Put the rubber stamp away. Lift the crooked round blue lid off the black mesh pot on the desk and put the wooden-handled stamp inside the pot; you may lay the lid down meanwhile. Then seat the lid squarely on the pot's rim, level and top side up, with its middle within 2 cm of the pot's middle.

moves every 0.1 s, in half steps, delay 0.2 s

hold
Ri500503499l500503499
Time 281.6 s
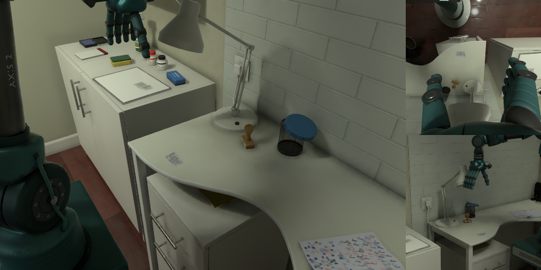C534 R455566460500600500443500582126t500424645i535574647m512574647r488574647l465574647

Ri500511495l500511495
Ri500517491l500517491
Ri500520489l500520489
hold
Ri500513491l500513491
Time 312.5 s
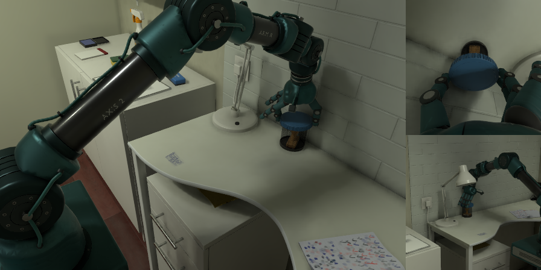C534 R576628466513597520409503541096t500443647i535604628m512557648r488557648l465603628

Rt500498500m500501500r500501500
Rt500494500m500505500r500505500
Rt500492499i500500501m500506500r500506500
Rt500493498m500505499r500505499l500499501
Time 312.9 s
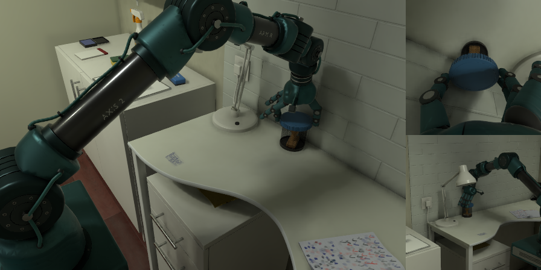C534 R576628466513597520409504541099t500441647i535604628m512558648r488559648l465603628

Ri500499501m500504499
R498488500t500497498
R494468497m500502499
R487446490r500501500
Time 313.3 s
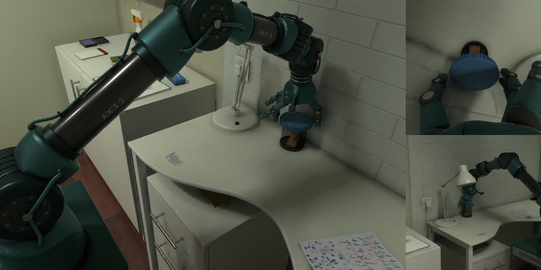C534 R576628466513597520409504541111t500435646i535603629m512564648r488564647l465603629

R476430481
R463424473
R452432466
R450444464
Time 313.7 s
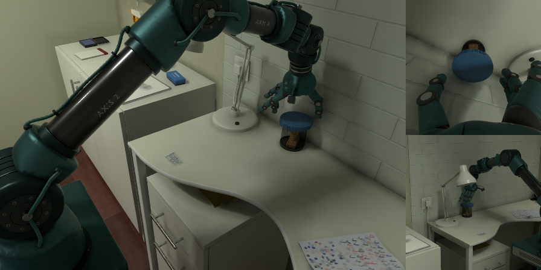C534 R573619465513597520409504541112t500434645i535603629m512565647r488565647l465602629

R454456468
R467470478
hold
hold
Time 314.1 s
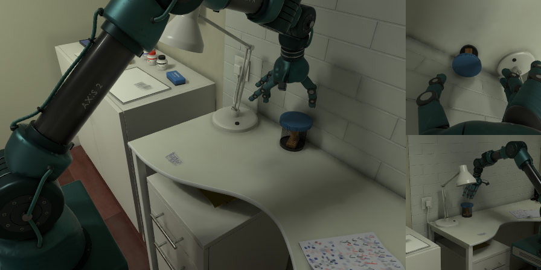C534 R562606457513597521409504541113t500434645i535603629m512565647r488565647l465602629

R500500500
hold
hold
hold
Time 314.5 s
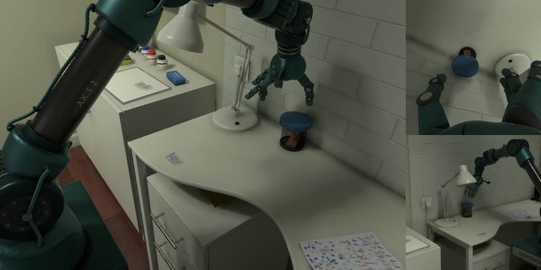C534 R561605456513597520409504541113t500434645i535603629m512565647r488565647l465602629

hold
hold
hold
hold
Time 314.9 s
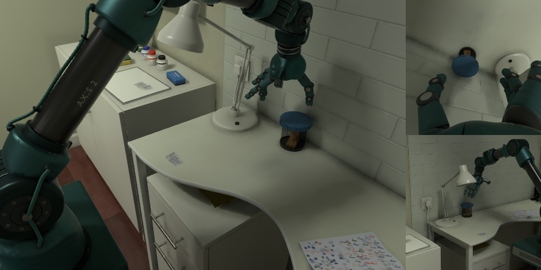C534 R561605456513597520409504541113t500434645i535603629m512565647r488565647l465602629

hold
hold
